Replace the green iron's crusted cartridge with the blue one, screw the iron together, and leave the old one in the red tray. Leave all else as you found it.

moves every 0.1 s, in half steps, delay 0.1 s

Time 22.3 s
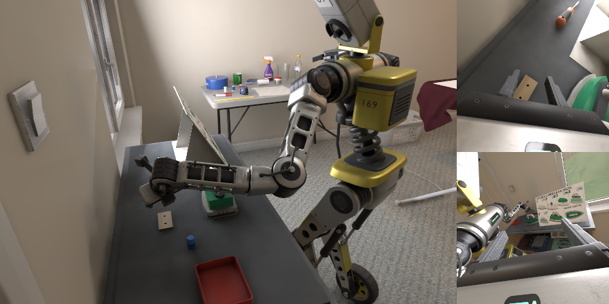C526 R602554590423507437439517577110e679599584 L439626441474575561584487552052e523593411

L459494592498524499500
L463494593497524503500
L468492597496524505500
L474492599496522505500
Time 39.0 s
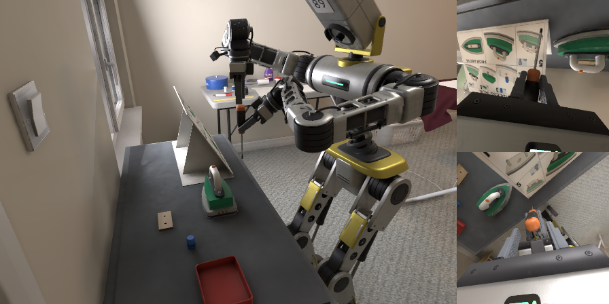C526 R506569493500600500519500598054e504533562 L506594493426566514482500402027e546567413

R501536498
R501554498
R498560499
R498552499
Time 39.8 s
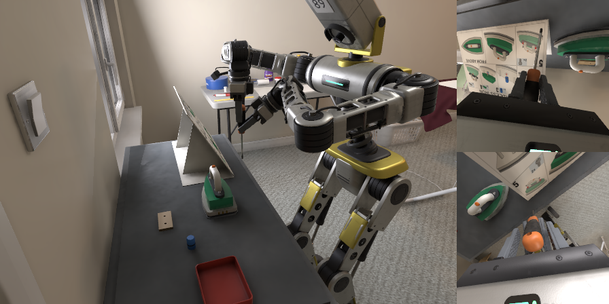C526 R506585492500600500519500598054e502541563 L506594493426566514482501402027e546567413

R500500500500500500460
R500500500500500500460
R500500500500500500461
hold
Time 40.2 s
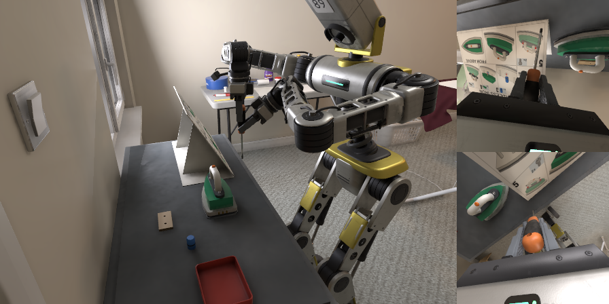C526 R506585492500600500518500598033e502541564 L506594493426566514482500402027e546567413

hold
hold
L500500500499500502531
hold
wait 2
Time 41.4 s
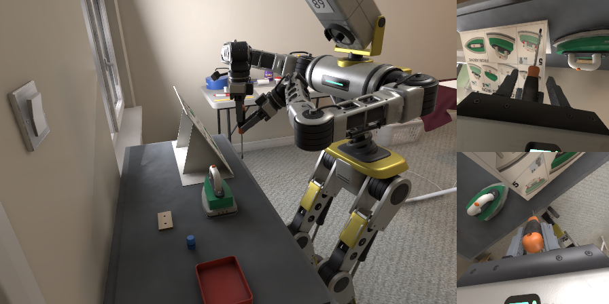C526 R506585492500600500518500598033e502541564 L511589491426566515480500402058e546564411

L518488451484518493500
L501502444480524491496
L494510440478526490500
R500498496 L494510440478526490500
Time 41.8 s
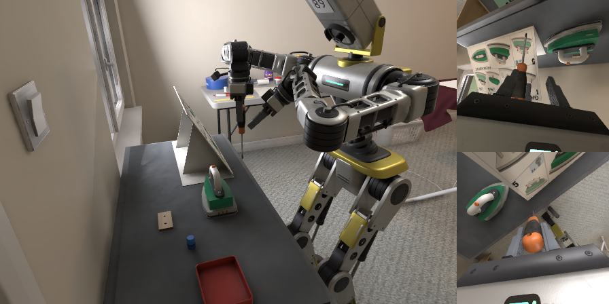C526 R506585492500600500518500598033e502541564 L514588480433572517465489407054e552561398

R498490475499508497500 L494510440478526490500
R494482449498516495500 L492512439478526490500
R490486423497522492500 L492514435476526489500
R488492405496528489500 L492512435476526489500
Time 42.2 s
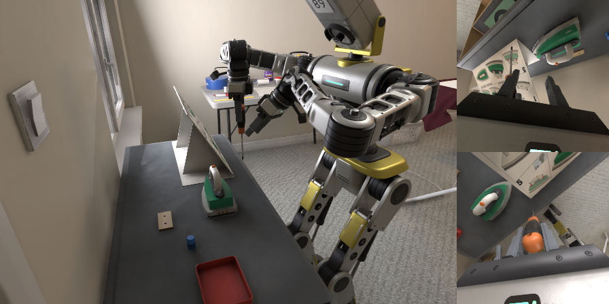C526 R505583485503600499526500596033e500539554 L513590467442580517446477419054e560558386

R487494398496530489500 L495512434476524489500
R485494397494530493500 L495512434478524490500e535482465
R480494397495530496500 L493512431477526492500
R475492399495532496500 L494510430475526491500
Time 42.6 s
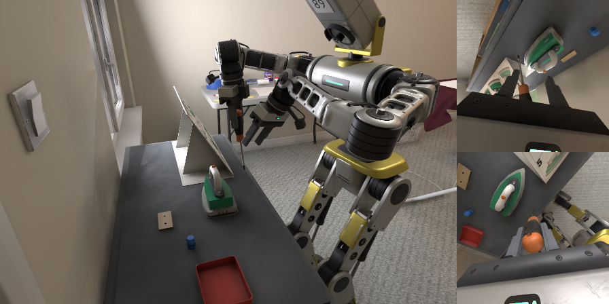C526 R502582462509599495547500588033e498538534 L511593452451586512430469436054e568555379

R470488401496532498500 L495510428475526491500
R466482406499530502500 L495508428475526493500
R455474419507526510500 L498508427476524494500
R447474437511522514500 L497508424476524494500
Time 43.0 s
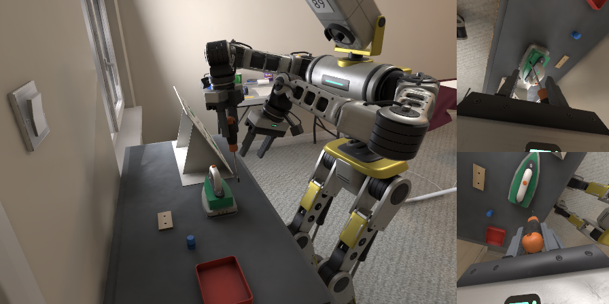C526 R495579441509599493566500575033e504535512 L510595436458591505417464458054e575553374

R457498468511514514500 L498508422475526493500
R473522492509504510500 L498508420475526493500
R486522502 L500506421476526494500
L502504418476526496500
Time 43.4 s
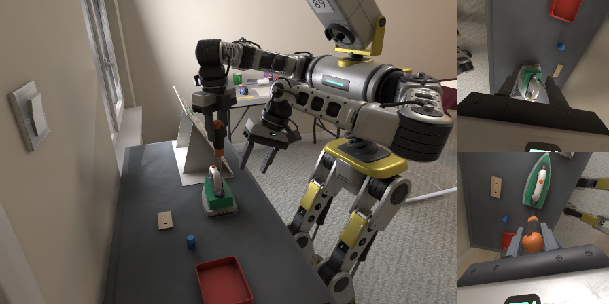C526 R487579435500600500572500569033e508535503 L510597419463593496409463481054e582553369

R499500502 L502504413476526496500
L502504413477528496500e537492486
L503502414477528496500e542492484
L507502416479526497500e541500486
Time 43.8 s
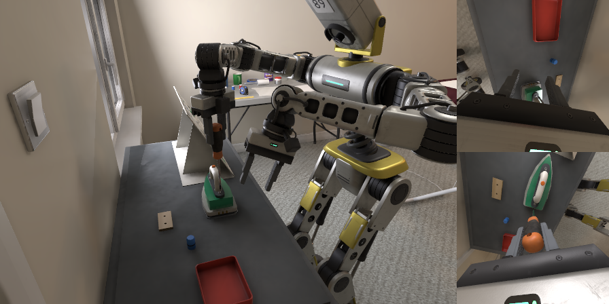C526 R487580435500600500572500569033e508536504 L510597402464593488407464504054e589552367

L506502428484520497500e536500488
L506504448488516497500
L501502472
L500502491497502501500
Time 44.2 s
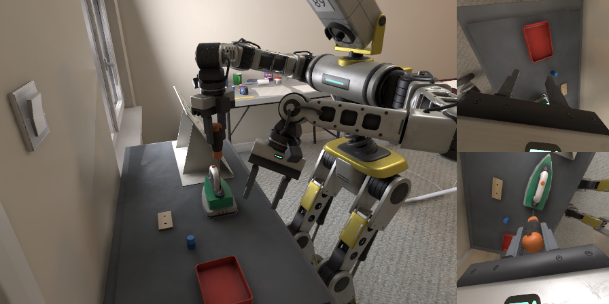C526 R487580435500600500572500569033e507535504 L512598386464592483408468524054e597552364

hold
hold
R497506512500516500500
R495514522500534500500
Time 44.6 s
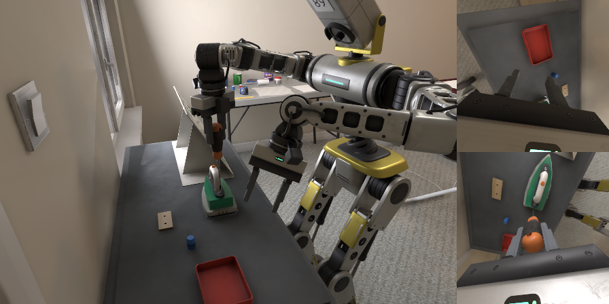C526 R487580435500600500573500568033e507535505 L512598385463591482409468525054e597552364

R494512517500554500500
R498506505501568498500
R499500502501574498500
R499502502500570500500
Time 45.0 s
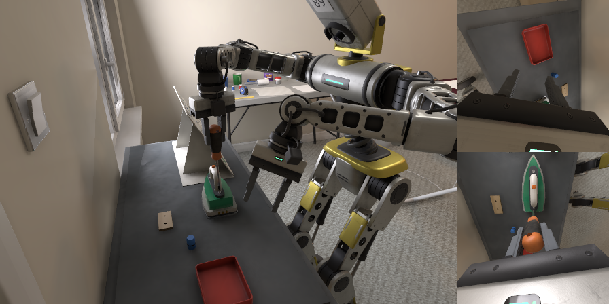C526 R486582438500600500595500531033e506535507 L511598385463591482409468525054e597552364

R499508502500542500500
R500512500500514500500
R500508500
hold
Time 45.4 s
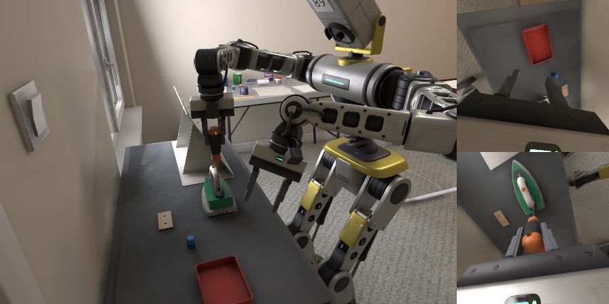C526 R486584439500600500600500505033e505536508 L511598385463591482409468525054e597552364

R500500500
hold
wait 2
R502502501
R502508501
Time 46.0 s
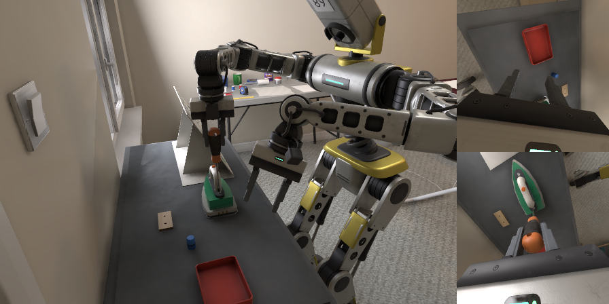C526 R486584439500600500600500505033e505536508 L511598385463591482409468525054e597552364

R500514500
hold
L500500500
hold
hold
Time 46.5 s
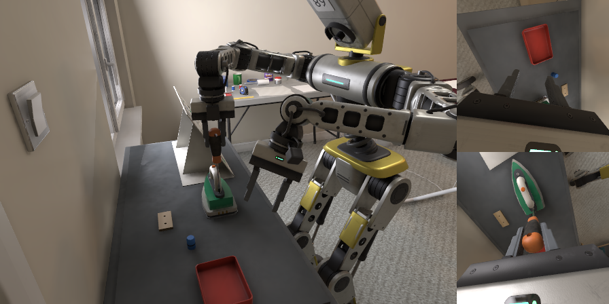C526 R486585439500600500600500505033e505536508 L512598386463591482409468525054e597552364

R500512500500464500500
R501512498500426500500
R501512498500406500500
R502510496500400500500
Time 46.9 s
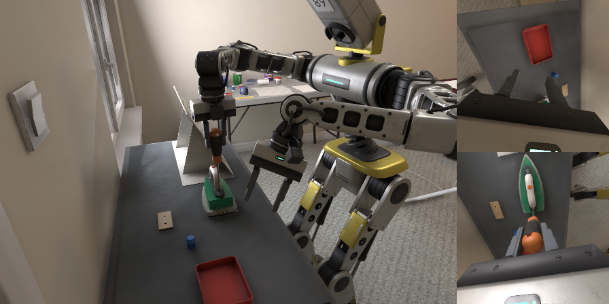C526 R487585439500600500588500548033e505537508 L512598386463591482409468525054e597552364

R502510496500398500500
R503510497500396500500
R503510499500396500500
R503510499498396499500
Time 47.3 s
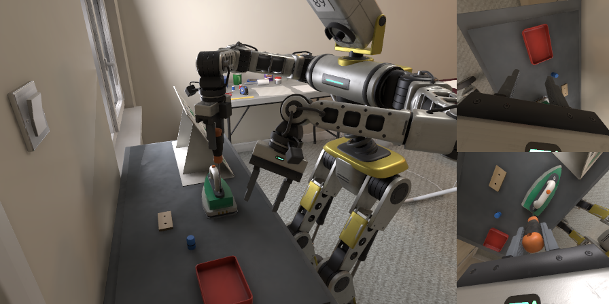C526 R487585438500600500529500596033e505538507 L512598386463591482409468525054e597552364

R502510501498396499500
R502510501498396499500
R502508501498398499500
R502508501498398499500
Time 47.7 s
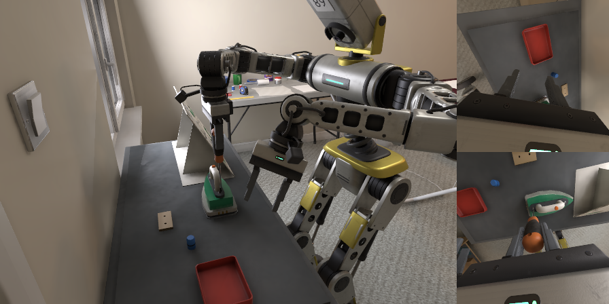C526 R488585439500600501454499589033e504539508 L512598386463591482409468525054e597552364

R502508501498396499500
R502508501498396499500
R501508503498396499500
R499508502499396497500
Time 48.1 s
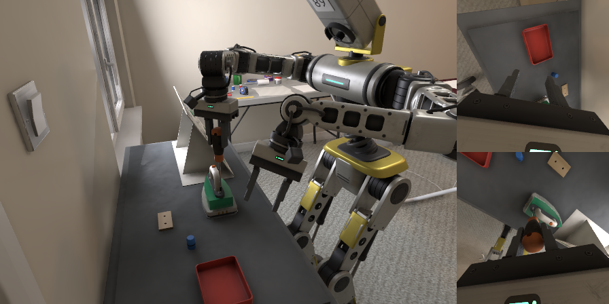C526 R488585439499600501405499531033e504540509 L512598386463591482409468525054e597552364

R499508502499396497500
R499508502499396497500
R499506502499396497500
R499506502499396497500
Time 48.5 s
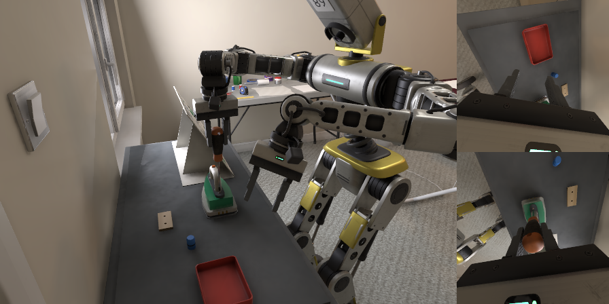C526 R488585440499600500410499456033e503541509 L512598386463591482409468525054e597552364

R499506502499396497500
R497506501499396497500
R498506499501396498500
R498506499501398498500
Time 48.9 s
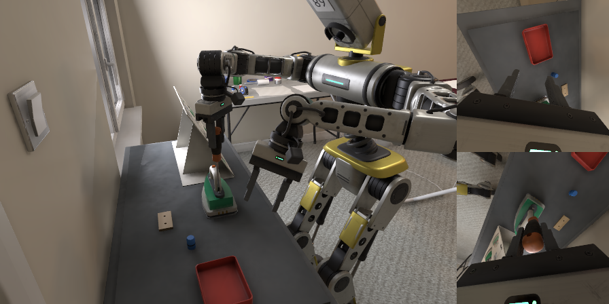C526 R487585440499600500467500406033e503542510 L512598386463591482409468525054e597552364

R498506499501398498500
R498504499501396498500
R498504499501396498500
R499504497501396498500
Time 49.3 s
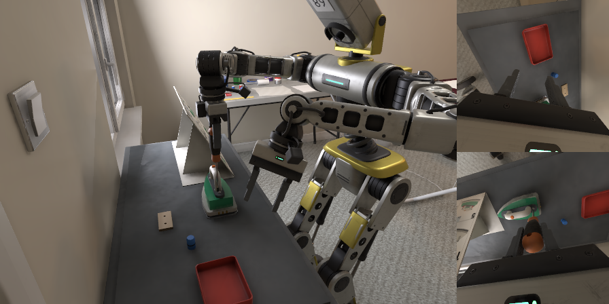C526 R486585440499600500542500409033e503542509 L512598386463591482409468525054e597552364

R499504497501396498500
R499504497501404498500
R498504499501440498500
R500504500500478500500
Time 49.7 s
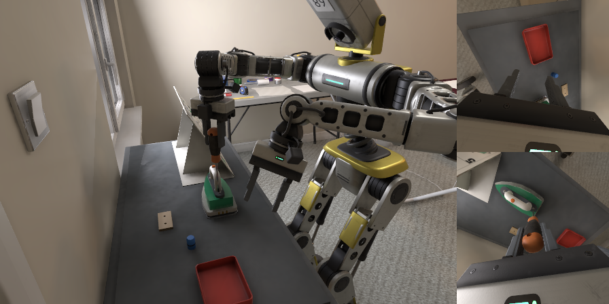C526 R486585439500600500588500452033e504543508 L512598386463591482409468525054e597552364

hold
hold
R500496500
R500488500501506498500
R500488500500544500500
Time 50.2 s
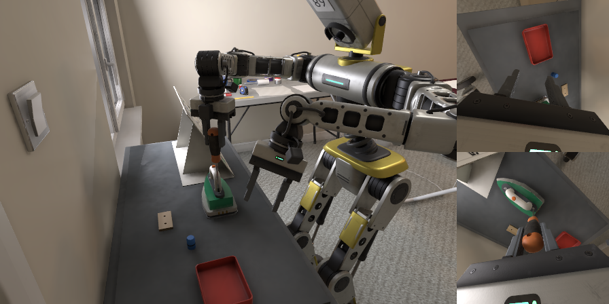C526 R486584439500600500589500454033e504542508 L512598386463591482409468525054e597552364

R501494503502586501500
R503500503500604500500
R503500503500606500500
R501500503500606500500
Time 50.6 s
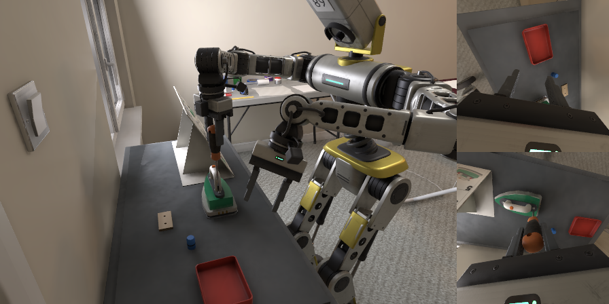C526 R486583440500600500544500410033e504541509 L512598386463591482409468525054e597552364

R502498501500606500500
R504500500500608500500
R504500500500608500500
R503500499500606500500
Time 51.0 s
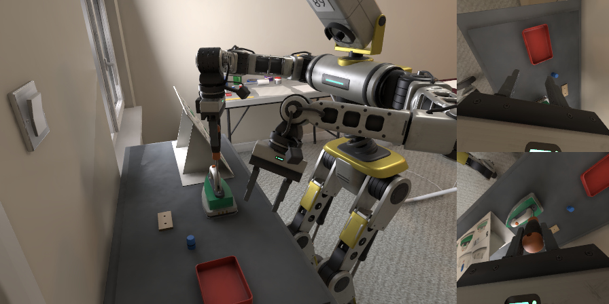C526 R487583440500600500465500406033e504541509 L512598386463591482409468525054e597552364

R503500499500606500500
R503498499500608500500
R502498496500608500500
R502500496500608500500
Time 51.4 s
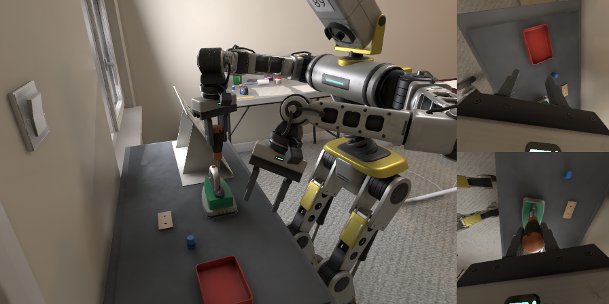C526 R488583440500600500408500461033e504540509 L512598386463591482409468525054e597552364

R502500496500606500500
R501500498500606500500
R499500497500608500500
R499500497500608500500e505486498
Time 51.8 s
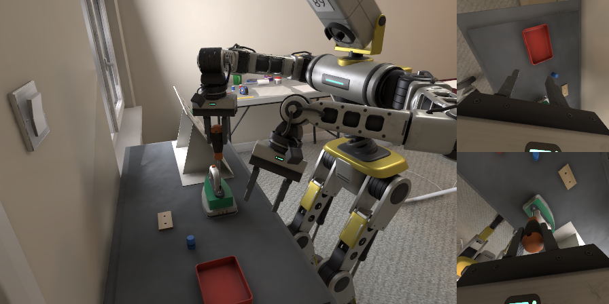C526 R488583439500600500408500540033e504539508 L512598386463591482409468525054e597552364

R499500497502606501500
R499498497502606501500
R497498497500608500500
R496498498500608500500
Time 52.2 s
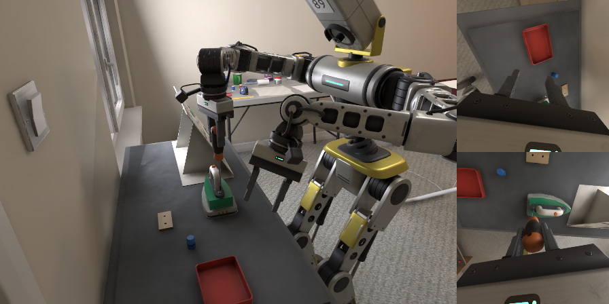C526 R487583438500600500466500594033e505537507 L512598386463591482409468525054e597552364

R497500501500606500500
R497500501500606500500
R496500500500600500500
R498500499500562500500
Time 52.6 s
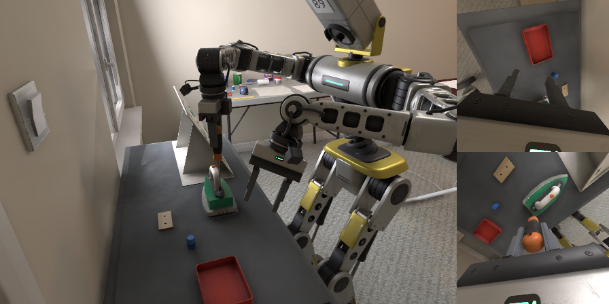C526 R487583438500600500544500590033e506536507 L512598386463591482409468525054e597552364

R500500500500522500500
hold
hold
R501500503
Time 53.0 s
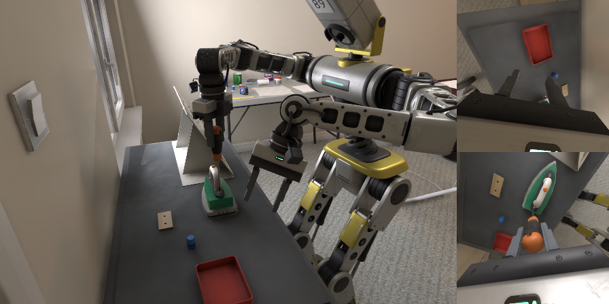C526 R487583438500600500560500580033e506536508 L512598386463591482409468525054e597552364

R500502504
R501508503
R500512500500494500500
R500508500500464500500
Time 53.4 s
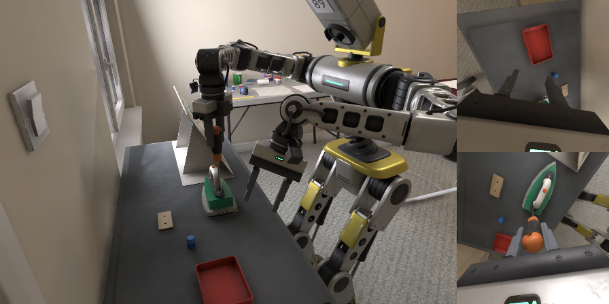C526 R487584439500600500560500580033e505536508 L512598386463591482409468525054e597552364

R500502500500430500500
R503502499500406500500
R503502499500396500500
R502502501500392500500
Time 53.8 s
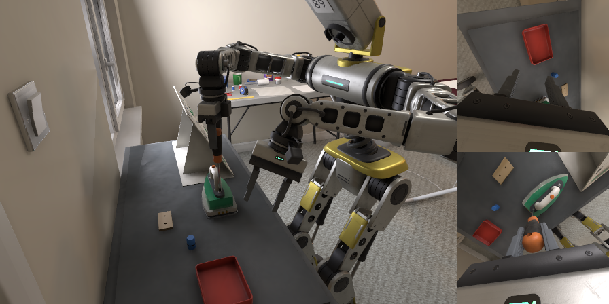C526 R487585439500600500508500600033e505538508 L512598386463591482409468525054e597552364

R502502501500390500500
R502502501500390500500
R502502501500390500500
R502498501500390500500
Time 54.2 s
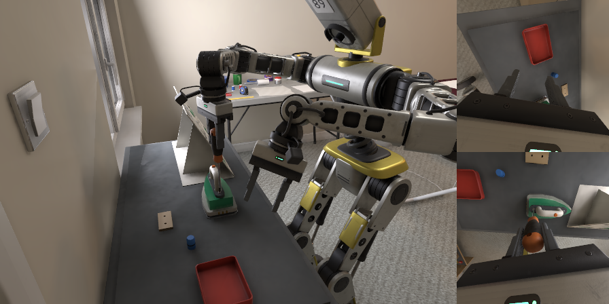C526 R487585439499600500432500573033e504539508 L512598386463591482409468525054e597552364

R501498503501390498500 L500500500
R501498503501390498500
R501500503500392500500
R501500503500392500500
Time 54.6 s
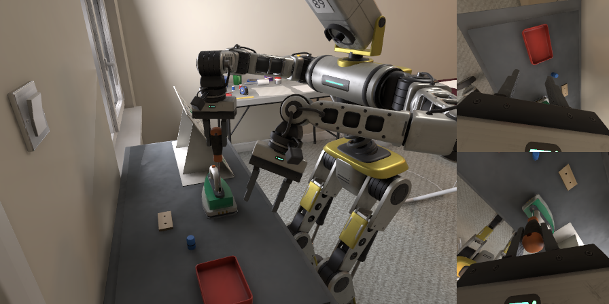C526 R487585439500600500400500498033e504540509 L512598386463591482409468525054e597552364

R499500502500390500500
R497500503500390500500
R497500503500390500500
R497500501500390500500
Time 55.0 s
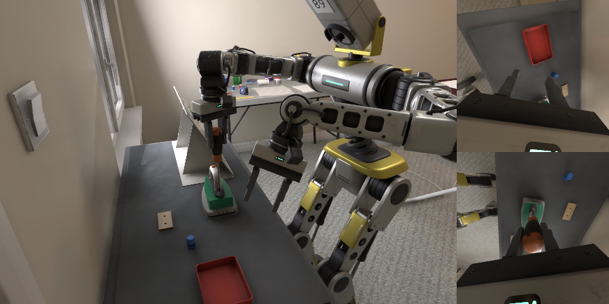C526 R487585440500600500434500425033e504541509 L512598386463591482409468525054e597552364

R497500501500392500500
R498500499500392500500
R498500499499390502500
R498500499499390502500
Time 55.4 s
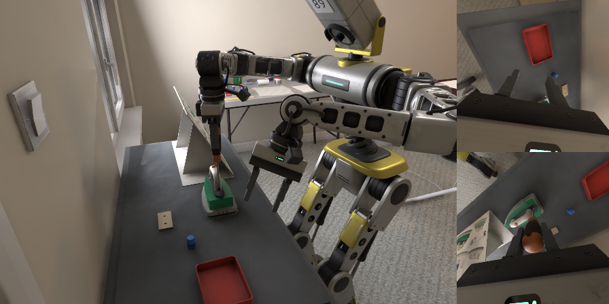C526 R487585440500600500510500401033e504542509 L512598386463591482409468525054e597552364

R498500499500390500500
R498500499500390500500
R499500497500398500500
R498500499500436500500
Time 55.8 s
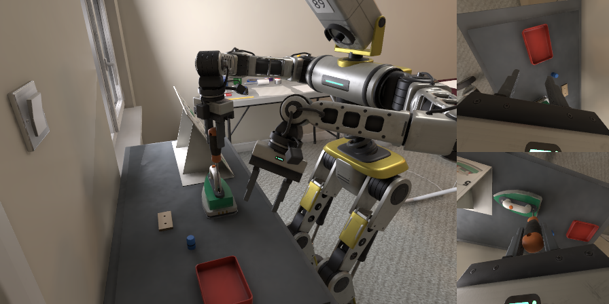C526 R486585440500600500580500441033e504543508 L512598386463591482409468525054e597552364

R500498500
R500498500499496502500
hold
R500500500500500500500
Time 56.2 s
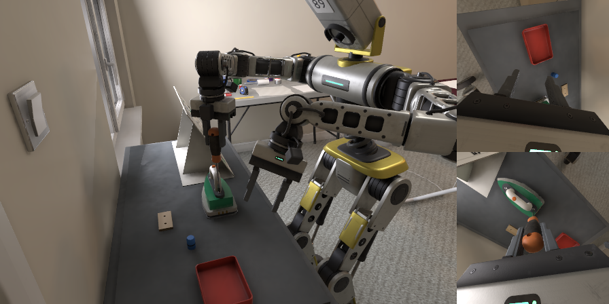C526 R486585440499600500590501457033e504543508 L512598386463591482409468525054e597552364

hold
R500492500
R500486500500508500500
R502490501500546500500
R502496501500584500500
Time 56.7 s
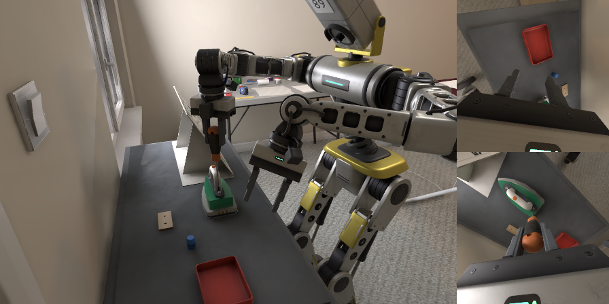C526 R486583440500600500587500451033e504542508 L512598386463591482409468525054e597552364

R502500501500602500500
R502500501500606500500
R502498501500608500500
R502498501500608500500
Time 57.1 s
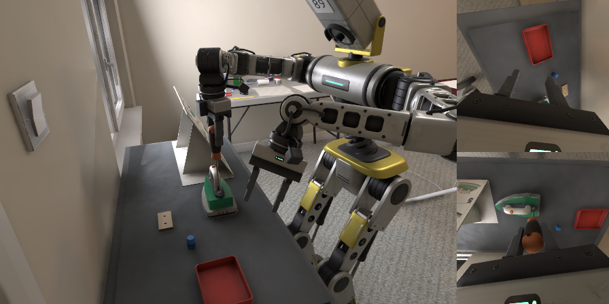C526 R487583440500600500528500404033e504541508 L512598386463591482409468525054e597552364

R502500501500606500500
R502500501500606500500
R501500498500608500500
R501500498500608500500
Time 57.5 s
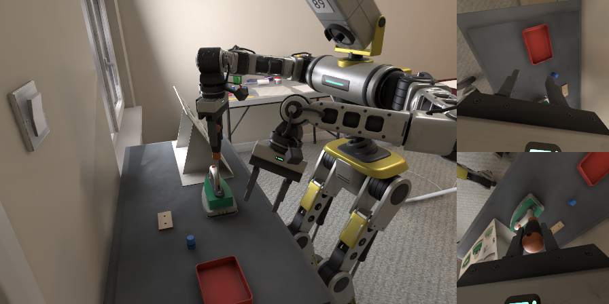C526 R487583440500600500450500414033e504541509 L512598386463591482409468525054e597552364

R503500499500606500500
R503498499500606500500
R501498498500608500500
R499500497500608500500
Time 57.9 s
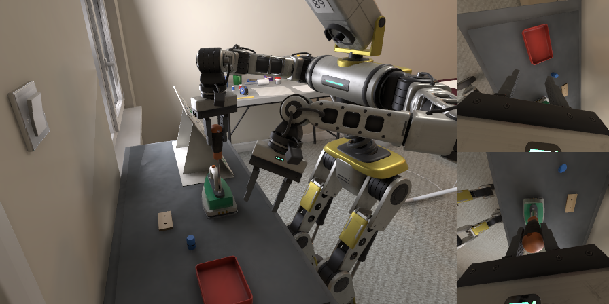C526 R487583439500600500403500477033e504540509 L512598386463591482409468525054e597552364

R499500497500606500500
R501500498500606500500
R501500498502608501500e504488495
R498498499502608501500
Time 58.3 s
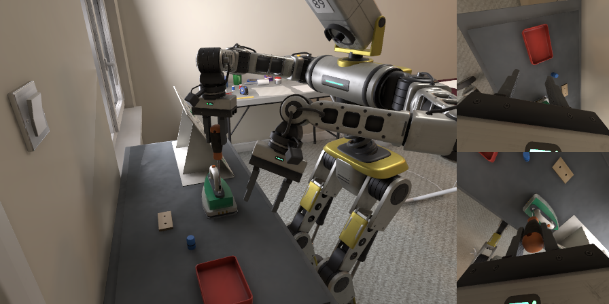C526 R487583439500600500417500555033e505538508 L512598386463591482409468525054e597552364

R498498499500606500500
R498500499500606500500
R498500499500608500500
R498498499500608500500
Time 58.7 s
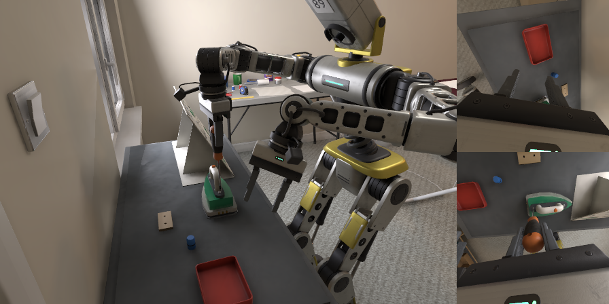C526 R487583439500600500483500599033e505537508 L512598386463591482409468525054e597552364

R497500501500608500500
R497502501500600500500
R500506500500562500500
R500512500500514500500
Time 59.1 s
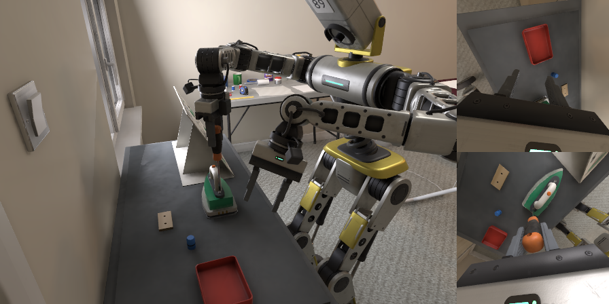C526 R486583439500600499555501584033e505536508 L512598386463591482409468525054e597552364

R502510501501466498500
R502504501500430500500
R503500499500408500500
R502500501501396498500
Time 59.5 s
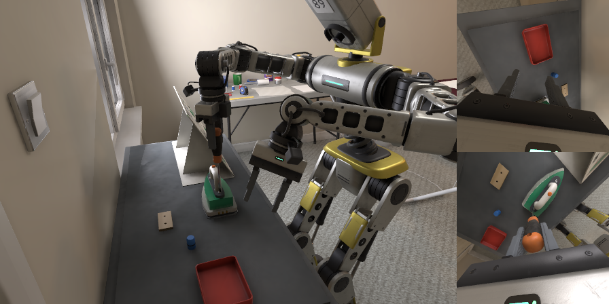C526 R487585439500600499525501597033e505538508 L512598386463591482409468525054e597552364

R503500499501392498500
R503500499500390500500
R504500502498390499500
R501500503498392499500
